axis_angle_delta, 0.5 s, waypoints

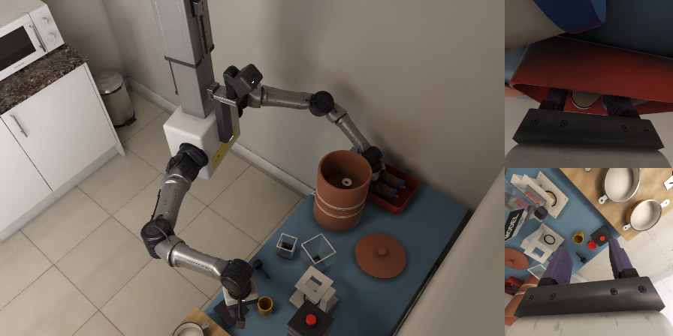R 511 -626 1118, 9 -11 -99, -77 -64 0, 58. L 734 287 743, 41 -10 -91, 23 97 0, 58. Base. Camera 816 -1030 2432, -31 54 -78, 89 45 -5

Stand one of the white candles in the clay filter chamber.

right position: 0.0 0.0 0.0
left position: -1.1 2.3 7.9; rotation: 0.36 0.82 -0.45 5.1; gripper: 6.1
base: 0.0 0.0 0.0
